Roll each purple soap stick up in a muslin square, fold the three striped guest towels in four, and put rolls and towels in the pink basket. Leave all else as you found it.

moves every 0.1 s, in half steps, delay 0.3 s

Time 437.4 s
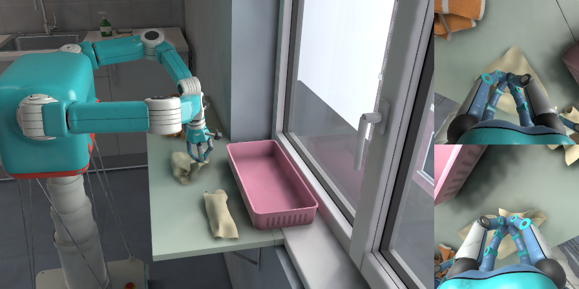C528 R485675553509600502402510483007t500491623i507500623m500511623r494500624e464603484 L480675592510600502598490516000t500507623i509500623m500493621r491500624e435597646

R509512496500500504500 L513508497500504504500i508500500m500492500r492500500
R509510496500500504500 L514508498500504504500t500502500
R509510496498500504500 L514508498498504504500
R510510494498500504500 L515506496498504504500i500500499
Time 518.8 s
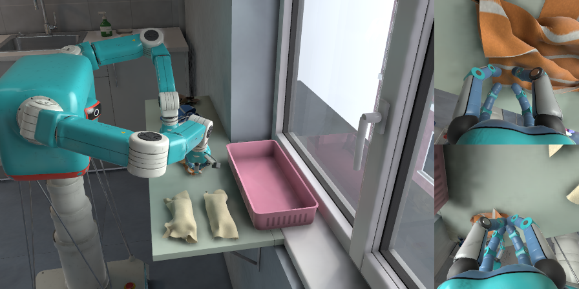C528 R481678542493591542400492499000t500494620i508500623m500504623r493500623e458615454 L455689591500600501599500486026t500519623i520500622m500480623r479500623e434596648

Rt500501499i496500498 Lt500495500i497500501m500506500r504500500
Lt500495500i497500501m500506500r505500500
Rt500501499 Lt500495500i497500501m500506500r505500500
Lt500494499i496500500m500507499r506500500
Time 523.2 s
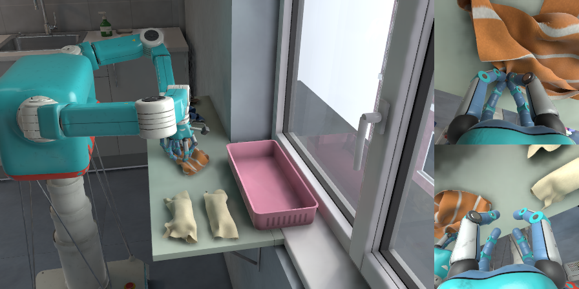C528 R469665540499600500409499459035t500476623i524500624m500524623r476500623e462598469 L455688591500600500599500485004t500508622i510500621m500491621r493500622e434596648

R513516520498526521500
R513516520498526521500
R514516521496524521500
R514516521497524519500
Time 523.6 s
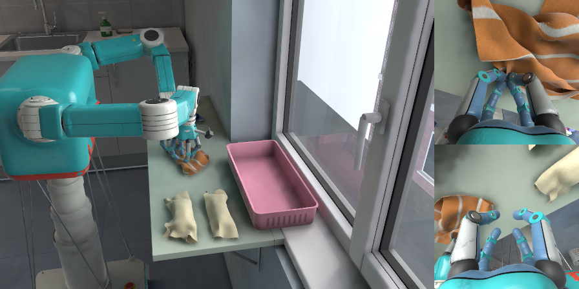C528 R471667543488599500405489471035t500476623i523500624m500524623r476500623e463601473 L455689591500600500599500485004t500508622i510500621m500491621r493500622e434596648

R514516521499524520500
R513514520499524520500
R513514520496524521500
R513516520496526521500e498522535
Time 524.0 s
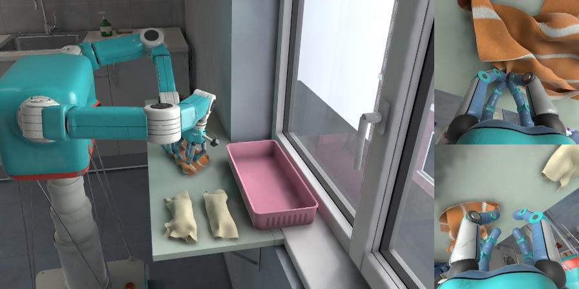C528 R474672548471596502405471492035t500476623i523500624m500524623r476500623e464609481 L455689591500600500599500485004t500508622i510500621m500491621r493500622e434596648

R513520520497526519500e498522535
R512524517498522517500
R506532510499514511500
R502538505
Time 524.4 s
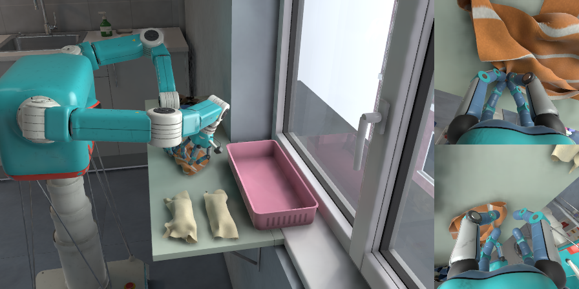C528 R477676552456590507411456511035t500476623i523500624m500524623r476500623e463614489 L455689591500600500599500485004t500508622i510500621m500491621r493500622e434596648

R501534503500500500500
R500524500
R498512499
hold
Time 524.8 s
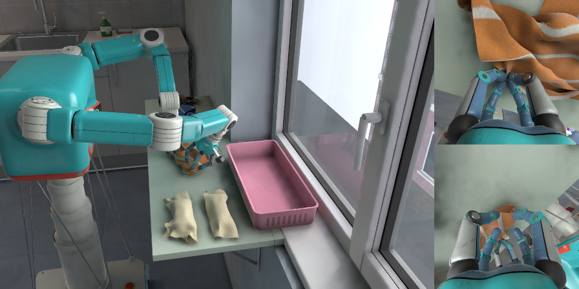C528 R478684555451586511416450518035t500476623i523500624m500524623r476500623e462620493 L455689591500600500599500485004t500508622i510500621m500491621r493500622e434596648

hold
hold
R498492499
R497488501
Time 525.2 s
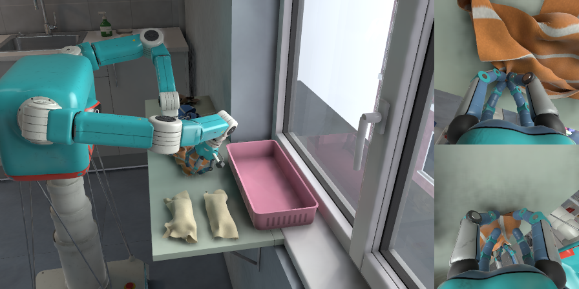C528 R478686555451586511416450518035t500476623i523500624m500524623r476500623e462621493 L455689591500600500599500485004t500508622i510500621m500491621r493500622e434596648

R492486503
R486488502
R483492503
R482498504
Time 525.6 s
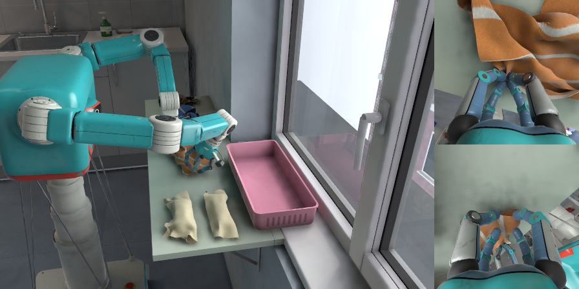C528 R478685555451586511416450518035t500476623i523500624m500524623r476500623e462621492 L455689591500600500599500485004t500508622i510500621m500491621r493500622e434596648

R485506504
R491510500
R491510496
R487506494
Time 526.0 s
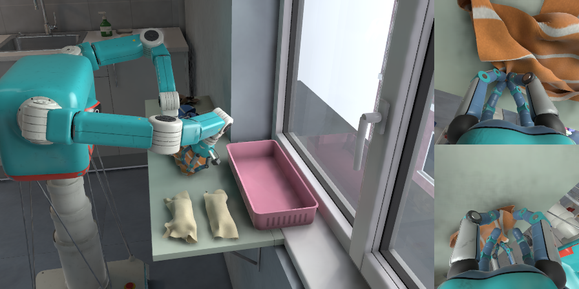C528 R474685556451586511415450518035t500476623i523500624m500524623r476500623e462621491 L455689591500600500599500485004t500508622i510500621m500491621r493500622e434596648

R485500490e502494483
R481498488
R481498488
R481498488
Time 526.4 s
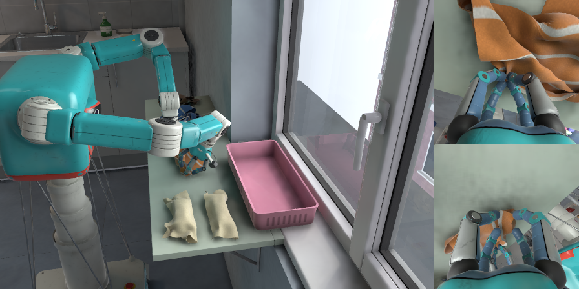C528 R472687554451586511415450518034t500476623i523500624m500524623r476500623e462621488 L455689591500600500599500485004t500508622i510500621m500491621r493500622e434596648

R485498490
R490498493
hold
R498498499
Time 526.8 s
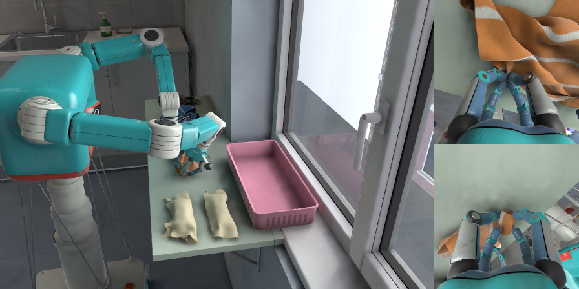C528 R468687552451587511415450518035t500476623i523500624m500524623r476500623e463620484 L455689591500600500599500485004t500508622i510500621m500491621r493500622e434596648

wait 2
R497496501
R496492498
R493492496
R488494492
R487496491
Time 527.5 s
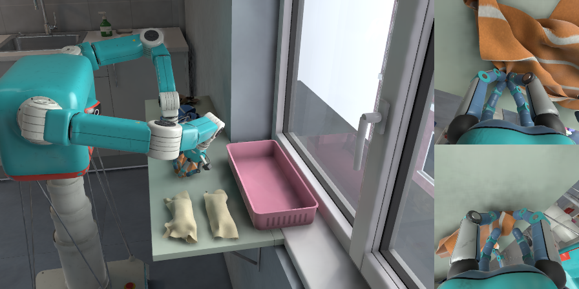C528 R468686552451586511415450518035t500476623i523500624m500524623r476500623e463620483 L455689591500600500599500485004t500508622i510500621m500491621r493500622e434596648

R485498490
R485498490
R487498491
R490498493
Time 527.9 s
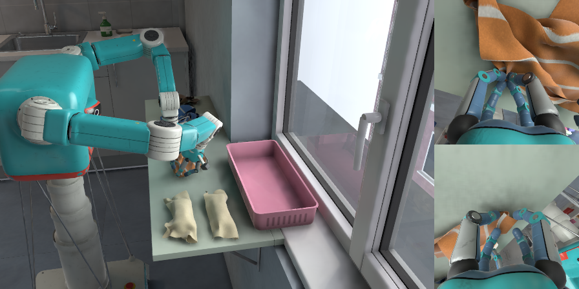C528 R465686550451587511415450518035t500476623i523500624m500524623r476500623e463620480 L455689591500600500599500485004t500508622i510500621m500491621r493500622e434596648

R492498494
hold
hold
hold
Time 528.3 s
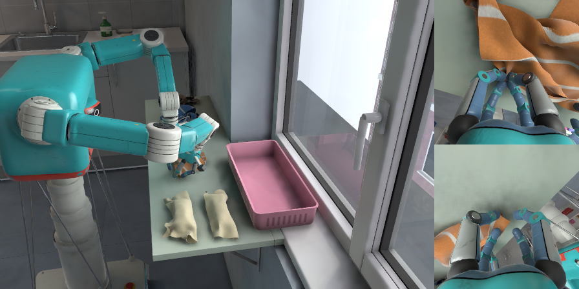C528 R463686548451586511415450518035t500476623i523500624m500524623r476500623e463620478 L455689591500600500599500485004t500508622i510500621m500491621r493500622e434596648

R501486498 L493492501
R504476496 L489480499
R506470492 L487466494
R506468487e502480492 L486458493
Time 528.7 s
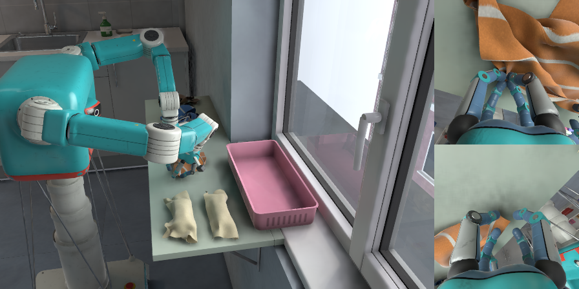C528 R463685548451586511416450518035t500476623i523500624m500524623r476500623e463619477 L455688591500600500599500485004t500508622i510500621m500491621r493500622e434596648

R506472487e502480492 L483456489500502500500
R507480490e501488494 L481456484500504500500
R505486489e501494494 L479460483500506500500
R505488489 L480460481500506500500
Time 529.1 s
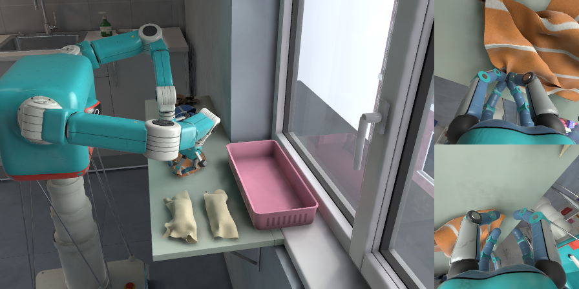C528 R465679546451587511415450518035t500476623i523500624m500524623r476500623e463615475 L452680589500600500599500485003t500508622i510500621m500491621r493500622e432590649

R505488489 L479460480500506500500
R507486490 L479458483500506500500
R507488490 L479458483499506502500
R505488489 L480460481500506500500
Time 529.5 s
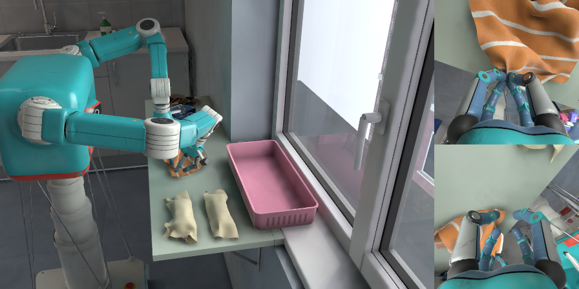C528 R466677543451586511416450518035t500476623i523500624m500524623r476500623e463614473 L448672585500600500598500480003t500508622i510500621m500491621r493500622e432585647

R505488489 L480460481500506500500
R505488489 L480462481502506501500
R504490491 L482470487
R504492493 L487478491500502500500e496484494
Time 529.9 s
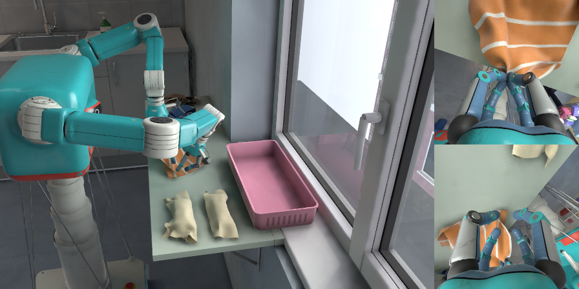C528 R468674541451586511415450518035t500476623i523500624m500524623r476500623e463613472 L443663581500600500597500476003t500508622i510500621m500492621r493500622e430580646

L494488495e497488496
hold
R497498501
hold
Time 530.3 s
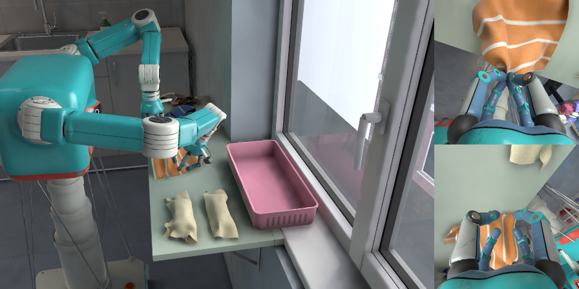C528 R469673540451586511415450518035t500476623i523500624m500524623r476500623e463612471 L441659579500600500597500474003t500508622i510500621m500492621r493500622e430576644

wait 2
R492494503498502495500 L498504508500504500500
R482492504496506489500 L497512514500508500500
R474488507496510485500 L496520522500510500500
R468488511496510482500 L496524530500512500500
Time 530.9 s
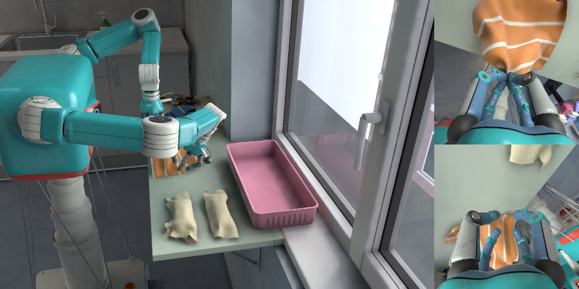C528 R469673540451587511415450518035t500476623i523500624m500524623r476500623e463611471 L441659579500600500596500473003t500508622i510500621m500492621r493500622e430576645

R467486513494510481500 L496528531498514499500
R469486513494512481500 L496528530498514499500
R467490513495512479500e500466504 L496528530500512500500
R464494513493512479500 L497530528500510500500
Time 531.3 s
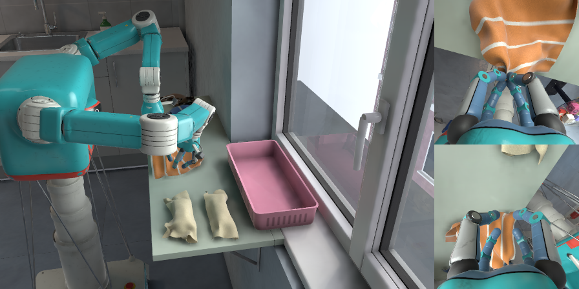C528 R463671542463592510411461526035t500476623i523500624m500524623r476500623e462607468 L441664585499600500594501466003t500508622i510500621m500492621r493500622e429580650

R463498515491514478500 L496532525500506500500
R464500518491516478500 L497532523
R464504518491516478500 L497534523
R464504518490516479500 L498532521
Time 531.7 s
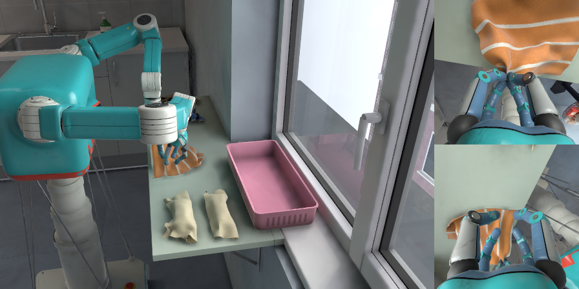C528 R457670545479597508409477536035t500476623i523500624m500524623r476500623e463600471 L440671591499600500591501458003t500508622i510500621m500492621r493500622e428584654

R471502514491514482500 L498526517
R479502510493510487500 L499516511
R489500504496504494500 L500506504
L499500502
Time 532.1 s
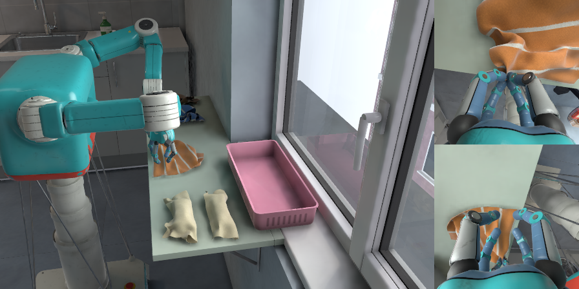C528 R449671549496600502412495548035t500476623i523500624m500524623r476500623e463596480 L440679596499600500590501457003t500508622i510500621m500492621r493500622e428589657

hold
hold
R496506507500502500500
R494516513500504500500
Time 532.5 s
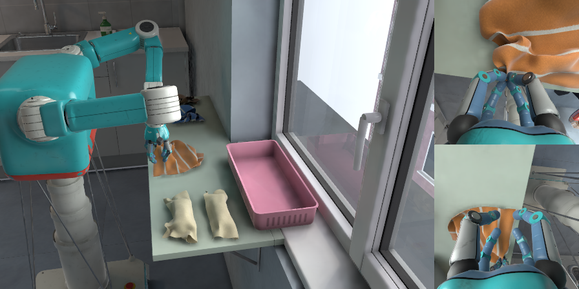C528 R448672550500600500414500550035t500476623i523500624m500524623r476500623e463595483 L440681597499600500590501457003t500508622i510500621m500492621r493500622e428590658

R490526520500508500500
R490532524500510500500
R489536521500508500500
R491536518500506500500
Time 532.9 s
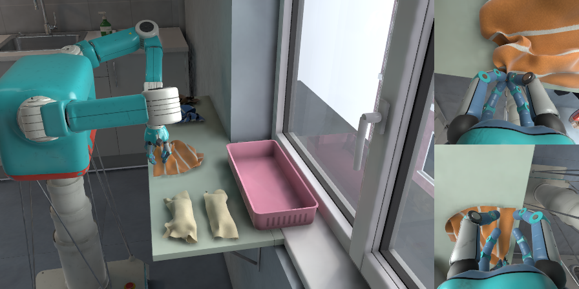C528 R447675553500600500415500553035t500476623i523500624m500524623r476500623e463598486 L440681597499600500591501457003t500508622i510500621m500492621r493500622e428590658

R494538513500504500500
R496538504
R497532501
R497520501e499510506
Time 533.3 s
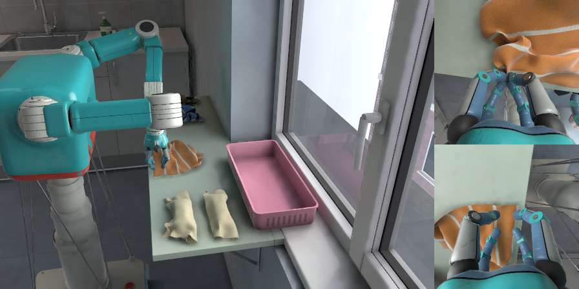C528 R445684557499600500418500557035t500476623i523500624m500524623r476500623e463604491 L440681597499600500590501457003t500508622i510500621m500492621r493500622e428590658

R497510501
hold
Ri501500500
Rt500501500
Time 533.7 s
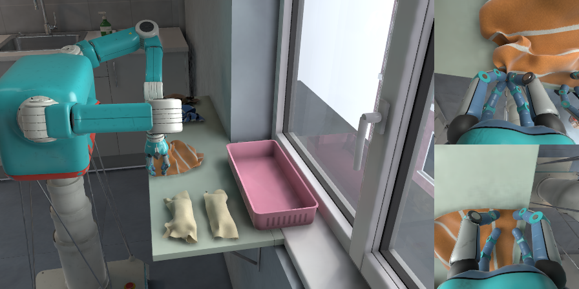C528 R445689557500600500418500558034t500476623i523500623m500524623r477500623e463607493 L440681597500600500590501457003t500508622i510500621m500492621r493500622e428590658

Rt500504500i496500500m500496500r504500500
Rt500505500i495500500r505500500
Rt500505500m500495500
R499502497t500505500i495500500m500496500r505500500
Rt500505500i495500500m500496500r505500500
Rt500505500i495500500m500496500r505500500
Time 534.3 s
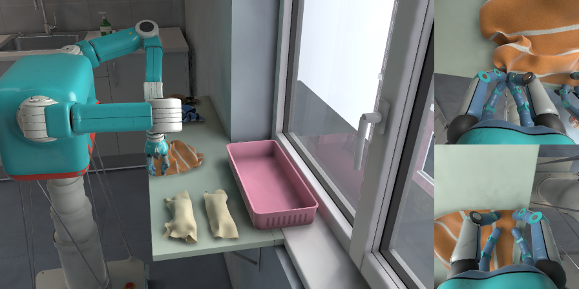C528 R445689557500600500418500558028t500480623i520500623m500521623r480500623e463607493 L440681597499600500590501457003t500508622i510500621m500492621r493500622e428590658

Rt500505500i495500500m500495500r506500500
Rt500505500i495500500r506500500
Rt500505500i495500500m500496500r505500500
Rt500505500i495500500m500496500r506500500
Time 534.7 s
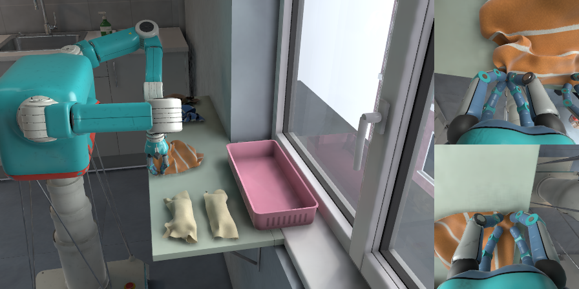C528 R445689557500600500418500557018t500485623i516500623m500517623r483500623e463607493 L440681597499600500590501457003t500508622i510500621m500492621r493500622e428590658

Rt500505500i494500500m500496501r506500500
Rt500505500i494500500m500495501r506500500
Rt500506500i493500499m500495500r502500499
Rt500507499i498500498m500493499
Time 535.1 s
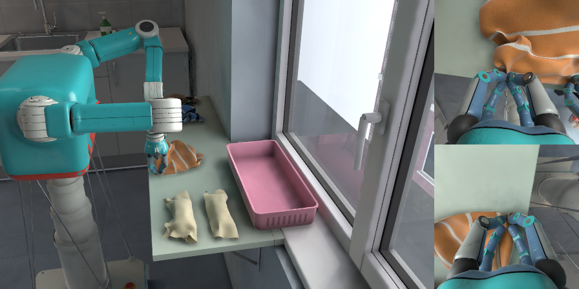C528 R445689557500600500418500557009t500490623i512500624m500513623r487500624e463607493 L440681597499600500590501457003t500508622i510500621m500492621r493500622e428590658

Rt500502498i498500498m500492498
Rt500509495i488500494m500489495r512500495
Rt500517490i475500486m500478486r524500487
Rt500525483i466500475m500469475r533500476
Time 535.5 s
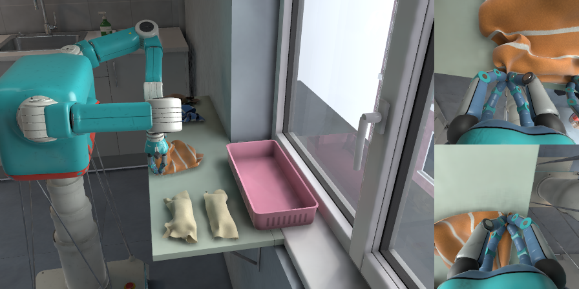C528 R445689557500600500418500558005t500492625i511500625m500511625r488500624e463607493 L440681597499600500590501457003t500508622i510500621m500492621r493500622e428590658

Rt500526481i466500473m500468473r534500474
Rt500525482m500469474
Rr532500475
hold
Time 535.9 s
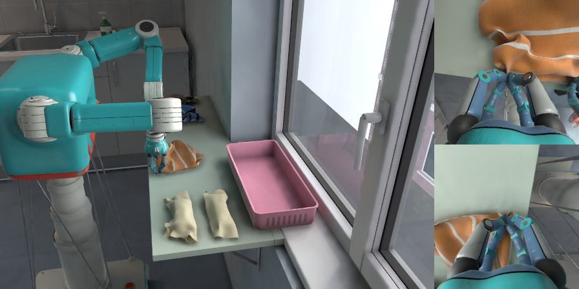C528 R445689557500600500418500558002t500493624i508500624m500508624r491500624e463607493 L440681597499600500590501457003t500508622i510500621m500492621r493500622e428590658

hold
hold
hold
hold
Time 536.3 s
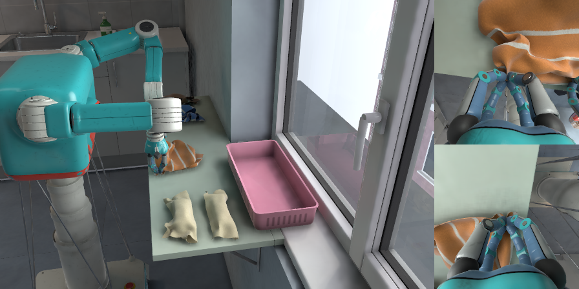C528 R445689557500600500418500558002t500493624i508500623m500508623r491500623e463607493 L440681597499600500590501457003t500508622i510500621m500492621r493500622e428590658

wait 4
R499492497 L498490499500504500500
R500478496 L499482497500508500500
R500460496 L500476496500512500500
R500446496 L498470495500516500500
R503440495 L498466495500516500500e495474497
R499440493 L498464495500514500500
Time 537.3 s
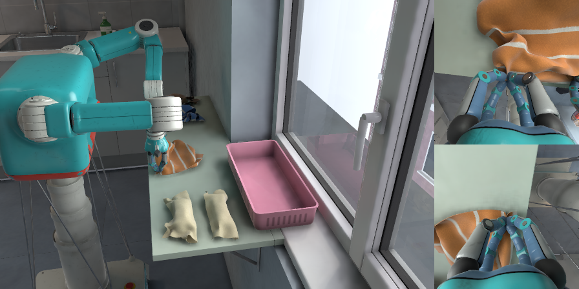C528 R445684557500600500418500557001t500493624i508500623m500508623r492500623e463604491 L440678597499600500588501453003t500508622i510500621m500492621r493500622e428588658

R500440491i469500475 L497460492500510500500
R498442490 L496454489500508500500
R497444487 L497450487
R496444485e494462481 L496448485
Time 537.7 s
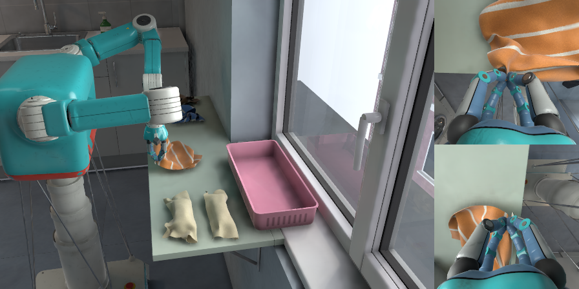C528 R446672555499600500418500557001t500493624i506500623m500508624r492500623e463596488 L440670595499600500583501444003t500508622i510500621m500492621r493500622e426583657

R496442485e493462479 L496444485
R496442485e492466480 L496444485
R497444483e491468478 L498444486
R497444483e490470479 L496444485
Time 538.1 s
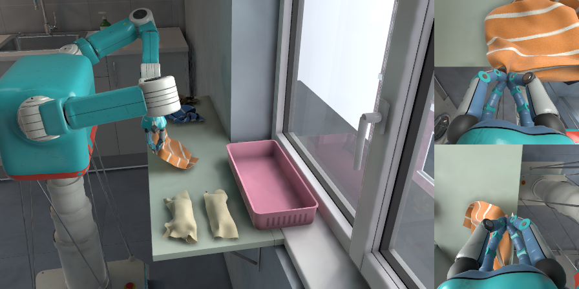C528 R446661553500600500418500558002t500493624i506500623m500508624r492500623e462590485 L440661593499600500582501442003t500508622i510500621m500492621r493500622e425578657

R494444486e490470479 L494444486
R491444487 L494444486
R488444487 L489444486
R487444487 L486444488
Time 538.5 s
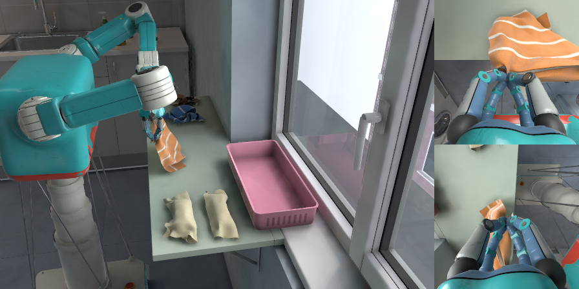C528 R445647549500600500418500558002t500493624i506500623m500508624r492500623e460581479 L439647589499600500582501442003t500508622i510500621m500492621r493500622e422570655

R486444488 L486446488
R483446489 L485446490e483470494
R483446489 L483444489
R483444489 L483444489
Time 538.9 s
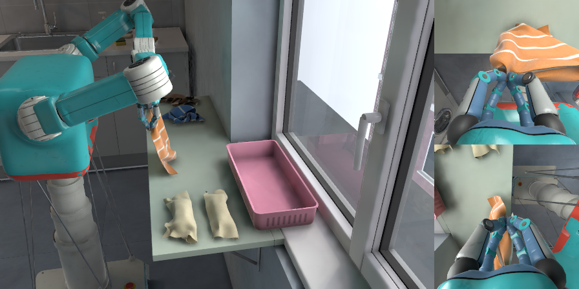C528 R442635546500600500418500557002t500493624i506500623m500508624r492500623e457575475 L436635586499600500582501442003t500508622i510500621m500492621r493500622e419564654

R483444489 L483444489
R485448490e481468488 L485446490
R487458491e485474490 L487458491
R490470493 L490472493
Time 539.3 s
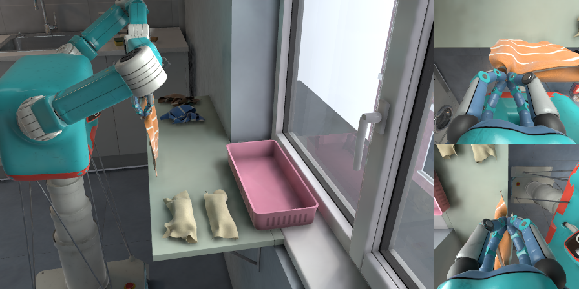C528 R439623543500600500418500557002t500493624i506500623m500508624r492500623e454569472 L433623584499600500582501442003t500508622i510500621m500492621r493500622e415558653

R496484498 L496484496
Lr528500477
hold
hold
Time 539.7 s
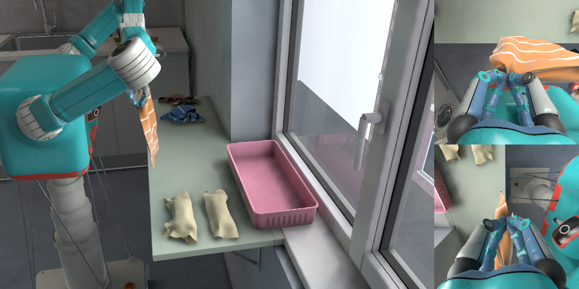C528 R437617542499600500418500557002t500493624i506500623m500508624r492500623e452565471 L431616582499600500582501442003t500508622i510500621m500492621r493500622e413555652

hold
R498498499
hold
hold
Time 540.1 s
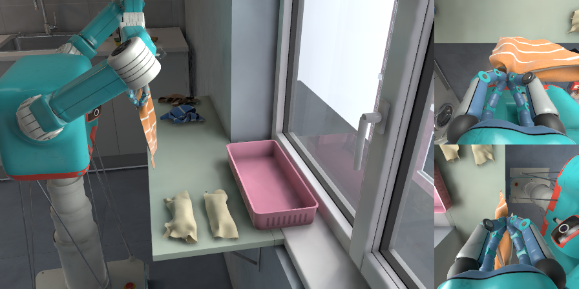C528 R437617542499600500418500557002t500493624i506500623m500508624r492500623e452565471 L431616582499600500582501442003t500508622i510500621m500492621r493500622e413555652

hold
hold
hold
hold
